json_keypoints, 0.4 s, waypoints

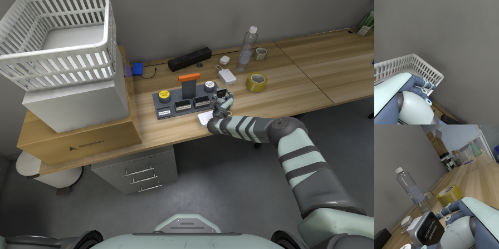R 706 -164 827, 96 26 -12, 26 -96 0, 33, tips 11 7 105, 12 69 105, 5 38 53, -9 37 47. L 479 143 1400, 78 -55 -30, -50 -84 23, 59, tips 13 10 103, 13 -87 105, 5 -37 63, -8 -33 57. Base. Head 0 56. Camera 125 0 1423, 56 0 -83, 0 -100 0
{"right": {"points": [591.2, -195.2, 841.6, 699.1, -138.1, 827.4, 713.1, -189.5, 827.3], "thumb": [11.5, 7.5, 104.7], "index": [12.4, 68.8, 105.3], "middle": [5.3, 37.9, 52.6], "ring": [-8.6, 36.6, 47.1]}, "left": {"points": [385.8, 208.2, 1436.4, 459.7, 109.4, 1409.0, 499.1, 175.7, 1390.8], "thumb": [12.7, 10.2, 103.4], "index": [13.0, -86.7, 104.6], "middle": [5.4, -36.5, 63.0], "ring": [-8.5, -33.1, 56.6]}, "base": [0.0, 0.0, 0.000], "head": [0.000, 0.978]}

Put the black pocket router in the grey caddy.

{"right": {"points": [588.1, -196.5, 844.6, 695.7, -138.2, 830.5, 710.4, -192.0, 830.3], "thumb": [11.7, 5.4, 104.7], "index": [11.8, 70.7, 105.3], "middle": [5.3, 37.4, 53.3]}, "left": {"points": [385.1, 208.0, 1436.6, 463.0, 115.8, 1407.4, 494.5, 168.8, 1392.9], "thumb": [12.7, -0.4, 105.2], "index": [13.1, -76.2, 106.0], "middle": [5.5, -36.4, 62.5], "ring": [-8.4, -33.5, 55.4]}, "base": [0.1, -0.1, 0.000], "head": [0.002, 0.976]}
